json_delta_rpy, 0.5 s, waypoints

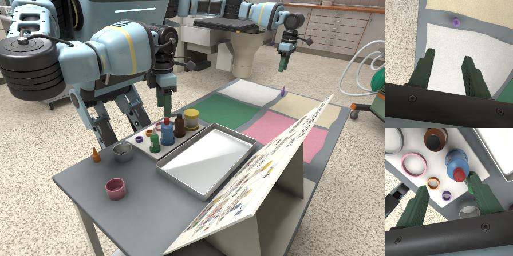R 377 -103 137, 0 0 -100, 89 -46 0, 60. L 514 576 135, 0 0 -100, -1 -100 0, 40. Base. Camera 837 -552 472, -51 67 -54, 78 62 3

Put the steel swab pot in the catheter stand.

{"right": {"position": {"x": -20.1, "y": -62.9, "z": -0.1}, "rotation": {"roll": -0.3, "pitch": -0.2, "yaw": -21.4}, "grip": 0.63}, "left": {"position": {"x": -0.1, "y": 0.2, "z": 0.7}, "rotation": {"roll": 0.1, "pitch": 0.3, "yaw": 0.4}}, "base": {"forward": -0.1, "left": -0.1, "turn_left": 0.0}}
